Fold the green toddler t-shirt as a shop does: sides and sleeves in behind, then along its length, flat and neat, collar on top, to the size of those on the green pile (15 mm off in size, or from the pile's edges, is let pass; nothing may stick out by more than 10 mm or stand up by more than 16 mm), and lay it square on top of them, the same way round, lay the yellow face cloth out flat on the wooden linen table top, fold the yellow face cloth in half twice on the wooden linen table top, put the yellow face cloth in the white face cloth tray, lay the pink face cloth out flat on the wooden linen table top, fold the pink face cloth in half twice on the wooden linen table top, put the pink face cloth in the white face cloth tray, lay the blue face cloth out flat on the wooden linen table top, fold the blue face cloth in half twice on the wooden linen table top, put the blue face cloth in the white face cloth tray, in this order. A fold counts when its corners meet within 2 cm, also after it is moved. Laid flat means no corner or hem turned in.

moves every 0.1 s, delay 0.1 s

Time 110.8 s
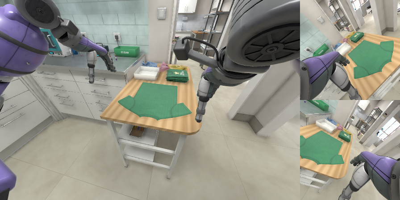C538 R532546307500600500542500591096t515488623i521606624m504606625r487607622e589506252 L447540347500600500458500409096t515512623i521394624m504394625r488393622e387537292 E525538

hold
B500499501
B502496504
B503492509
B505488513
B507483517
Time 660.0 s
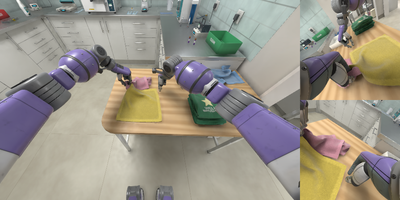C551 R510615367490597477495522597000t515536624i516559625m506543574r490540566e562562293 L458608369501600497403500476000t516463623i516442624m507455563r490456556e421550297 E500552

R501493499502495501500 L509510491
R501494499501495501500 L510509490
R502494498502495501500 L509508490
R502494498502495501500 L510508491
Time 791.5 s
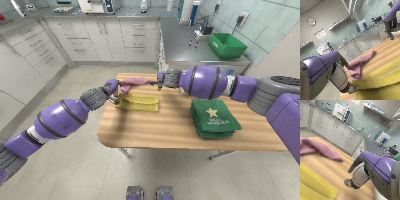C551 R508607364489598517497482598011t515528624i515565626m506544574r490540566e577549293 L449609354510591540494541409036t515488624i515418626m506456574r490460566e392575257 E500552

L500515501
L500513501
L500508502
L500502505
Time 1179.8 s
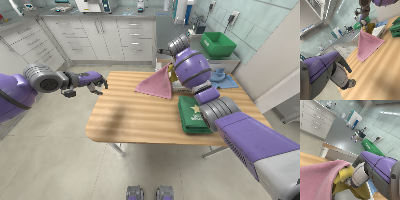C551 R535589384506599510545489589007t517532624i516563624m507545563r490543556e550569292 L435590339511598518451521415013t515473624i516433626m506457574r490460566e374545250 E500552

R522504507498498502500e514493502
R521505506498498501500
R518507505498498501500
R515507503498498501500
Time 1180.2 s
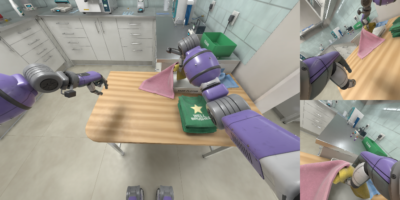C551 R545591387503600507543492590007t517532624i515563625m507545563r490543556e555566292 L435590339511598518451521415013t515473624i516433626m506457574r490460566e374545250 E500552

R512507503
R510509502498499501500
R509511502
R508512501498500501500
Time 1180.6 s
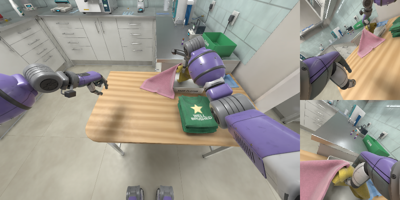C551 R550595388502600504541495591007t517532624i515563625m507545563r490543556e558566292 L435590339511598518451521415013t515473624i516433626m506457574r490460566e374545250 E500552

R507514501498500501500
R506515500
R504514501499500501500
R503513500
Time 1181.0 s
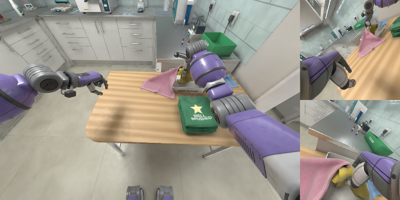C551 R553600388501600502541498591007t517532624i515563625m507545563r490543556e558566292 L435590339511598518451521415013t515473624i516433626m506457574r490460566e374545250 E500552

R502511500498500500500t499510497
R502507500
hold
R500500500
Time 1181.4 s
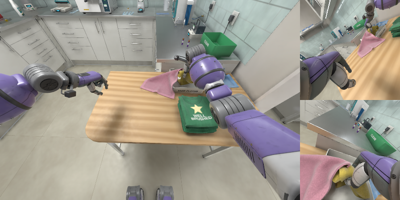C551 R554605388500600500541500591007t517532624i515563625m507545563r490543556e557566292 L435590339511598518451521415013t515473624i516433626m506457574r490460566e374545250 E500552

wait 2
R501501500
R502503501
R503505501500500501500
R503505502
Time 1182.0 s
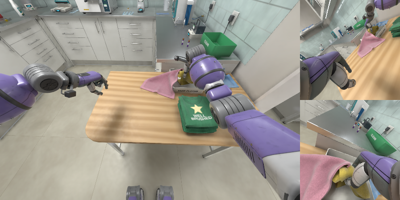C551 R554606388501600500541500591007t517532624i515563625m507545563r490543556e557566292 L435590339511598518451521415013t515473624i516433626m506457574r490460566e374545250 E500552

R503506501
R503506502
R503507502
R504507502
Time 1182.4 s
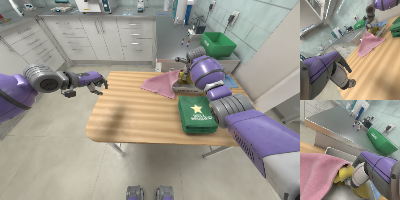C551 R556608389500600500541500591007t517532624i515563625m507545563r490543556e557566292 L435590339511598518451521415013t515473624i516433626m506457574r490460566e374545250 E500552

R504508502
R504508502501499500500
R504508502
R505508502500500500500
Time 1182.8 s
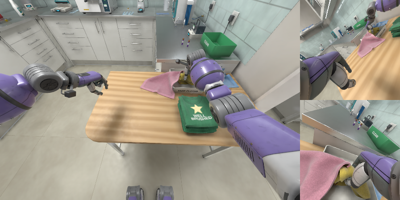C551 R557611390500600501540499591007t517532624i515563625m507545563r490543556e557566292 L435590339511598518451521415013t515473624i516433626m506457574r490460566e374545250 E500552

R504508502
R503508502
R503508502
R503507502
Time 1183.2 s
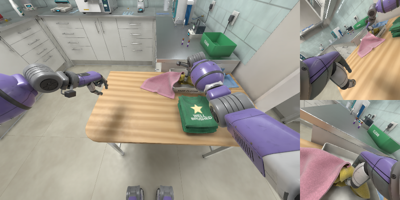C551 R559614391500600500541500591007t517532624i515563625m507545563r490543556e557565293 L435590339511598518451521415013t515473624i516433626m506457574r490460566e374545250 E500552

R503507502
R503506502
R503505501
R502505501
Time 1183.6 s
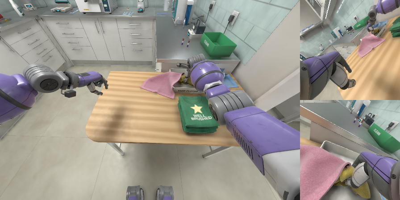C551 R560617392500600500541500591007t517532624i515563625m507545563r490543556e556563294 L435590339511598518451521415013t515473624i516433626m506457574r490460566e374545250 E500552

R502504500
R501503500
hold
hold
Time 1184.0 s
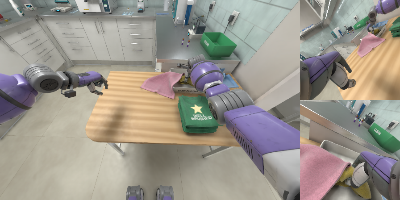C551 R560618392500600500541500591006t517532624i515563625m507545563r490543556e555563294 L435590339511598518451521415013t515473624i516433626m506457574r490460566e374545250 E500552

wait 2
Rt499506499i501494499m500500502r500500502
Rt498499500i500501500m500499507r500499505
Rt498494501i500505501r500500507
Rt498494500i500505500m500499509r500499506
Rt498495500m499500507r500499505
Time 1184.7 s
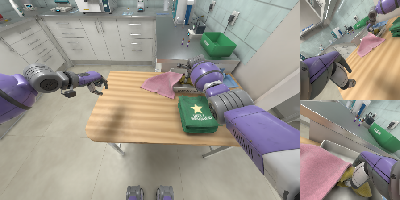C551 R560618392500600500541500591012t516528624i515567626m507543569r490542562e555563294 L435590339511598518451521415013t515473624i516433626m506457574r490460566e374545250 E500552

Rm499501507r500498503
hold
Rt499496500i499502500
hold
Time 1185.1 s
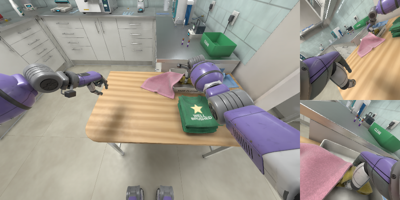C551 R560618392500600500541500591018t515524624i515570625m506544575r490540566e555563294 L435590339511598518451521415013t515473624i516433626m506457574r490460566e374545250 E500552

Rt499495500i499504500
Rt500497500
Ri500504500
Rt501498500i500505500m501500500
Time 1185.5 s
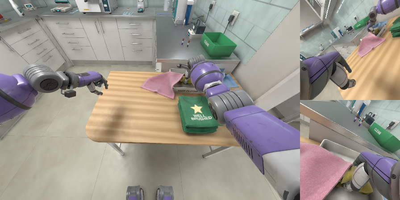C551 R560618392500600500541500591026t514519624i515575625m506544576r490540566e555563294 L435590339511598518451521415013t515473624i516433626m506457574r490460566e374545250 E500552

Rm500500499
Ri500501500m500500499
Rt500497500i500501500m500500499
hold
Rt500497500i500502500m500499499
R500500500t500496500i500503500
hold
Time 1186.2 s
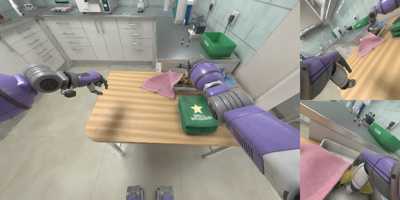C551 R561618392500600500541500591032t515515624i515580625m506543574r490540566e555563294 L435590339511598518451521415013t515473624i516433626m506457574r490460566e374545250 E500552

hold
R500500500t500498500i500502500
R500498500t500497500i500503500
R500497500t500498500i500502500
R500497500t500495500i500505500
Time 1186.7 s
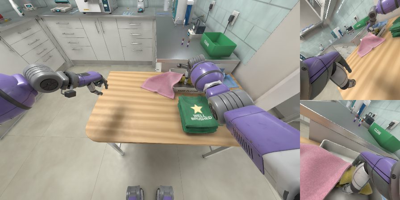C551 R560617392500600500541500591038t515510624i515583625m506543574r490540566e556563294 L435590339511598518451521415013t515473624i516433626m506457574r490460566e374545250 E500552

R500498500t500498500i500502500
R500497500t500494500i500506500
R500496500t500497500i500502500
R500497500t500493500i500506500
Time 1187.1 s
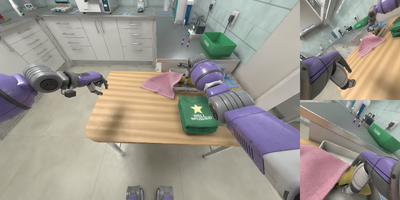C551 R561616392500600500541500591046t515505624i515589625m506543574r490540566e556563294 L435590339511598518451521415013t515473624i516433626m506457574r490460566e374545250 E500552

R500497500t500497500i500502500
R500497500t500493500i500507500
R500496500
R500492499
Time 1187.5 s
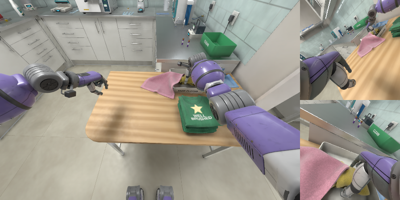C551 R561615392500600500541500591054t515499624i515595626m506543574r490540566e556563294 L435590339511598518451521415013t515473624i516433626m506457574r490460566e374545250 E500552

R499486499
R499483499
R499483499
R500483499
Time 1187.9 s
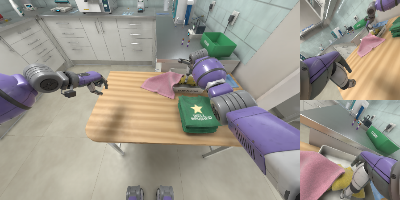C551 R560610391500600500541500591058t515497624i515597625m506543574r490540566e557563294 L435590339511598518451521415013t515473624i516433626m506457574r490460566e374545250 E500552

R500483499
R500483499
R499484499
R499490499
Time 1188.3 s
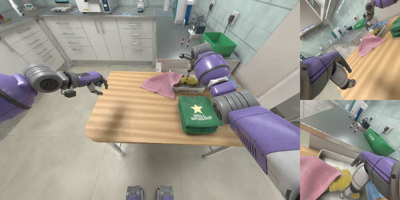C551 R560603391500600500541500591058t515497624i515597625m506543574r490540566e559563294 L435590339511598518451521415013t515473624i516433626m506457574r490460566e374545250 E500552

hold
hold
hold
L503501498501500499500
R500500500 L506502497503501498500t500501500i499499500
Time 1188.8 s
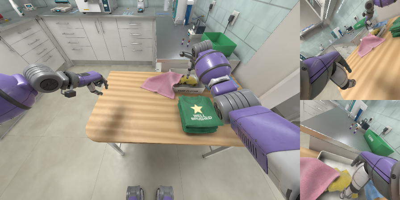C551 R560601391500600500541500591058t515497624i515597625m506543574r490540566e559562294 L435590339511598518451521415013t515473624i516433626m506457574r490460566e374545250 E500552

L508503496504501498500
L509503495505501497500t500502500i500498500
L510503494505501497500
L512504493506502496500t500502500i500498499
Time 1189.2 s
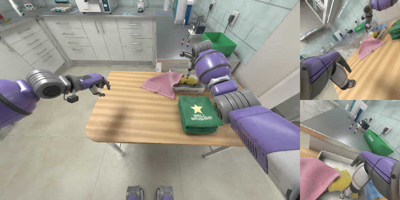C551 R560601391500600500541500591058t515497624i515597625m506543574r490540566e559562294 L438591338515596523451528418015t515474624i515432626m506456574r490460566e373545249 E500552

L513504493506502496500i499499500
L514505492506502496500t500502500i499498500
L514505492506501496500
L514505493507501495500t500502500i500498500
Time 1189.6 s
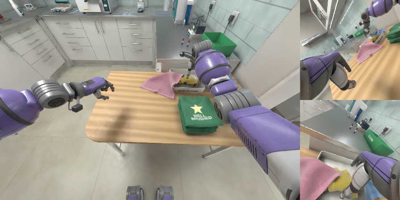C551 R560601391500600500541500591058t515497624i515597625m506543574r490540566e559562294 L445593335521592532450538422019t515477624i515430625m506456574r490460566e373548245 E500552

L514505493507502495500t500502500i500498500
L513505493507502496500t500502500i500498500
L513505493506501496500i500498500
L512505493506501496500t501502500i500498500
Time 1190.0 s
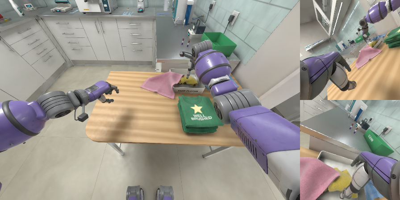C551 R560601391500600500541500591058t515497624i515597625m506543574r490540566e559562294 L450594332527588539451547427021t515478624i515428626m506456574r490460566e374551243 E500552

L512504494506502497500
L511504495505501497500t500502500i500499500
L509503496504501497500
L506503496503501498500
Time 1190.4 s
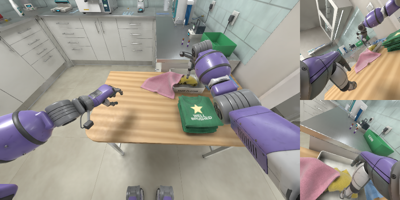C551 R560601391500600500541500591058t515497624i515597625m506543574r490540566e559562294 L455596330531584545453555431024t515480624i515426626m506456574r490460566e376558240 E500552

L504502497
L501500499501500499500
L500500500
hold
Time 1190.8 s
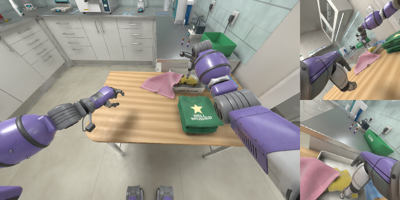C551 R560601391500600500541500591058t515497624i515597625m506543574r490540566e559562294 L456596329533582547453558433025t515481624i515426626m506456574r490460566e377561238 E500552

R500501500t500499500i500501500
R499506502
R497512503t500498500i500502500
R496515504
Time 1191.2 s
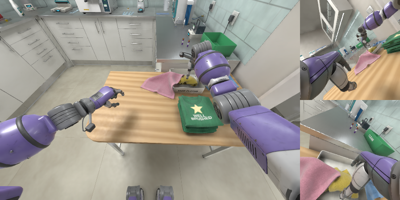C551 R560603391500600500541500591059t515496624i514598625m506543574r490540566e559562294 L456596329533582547453558433025t515481624i515426626m506456574r490460566e377561238 E500552

R496516504
R498514503
R499513501
R500512500
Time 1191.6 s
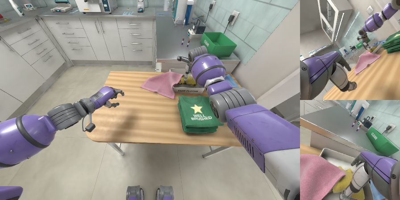C551 R559609392500600500541500591061t515495624i514599625m506543574r490540566e556562295 L456596329533582547453558433025t515481624i515426626m506456574r490460566e377561238 E500552

R500513500
R500512500
R500513500
R500513500
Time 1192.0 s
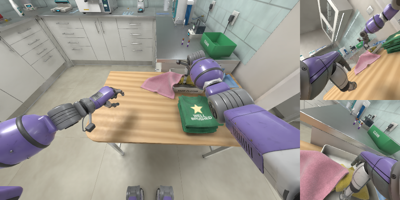C551 R558614392500600500541500591061t515495624i514599625m506543574r490540566e555562295 L456596329533582547453558433025t515481624i515426626m506456574r490460566e377561238 E500552

R500512500
R500512500
R500511500
R500508500m500501500
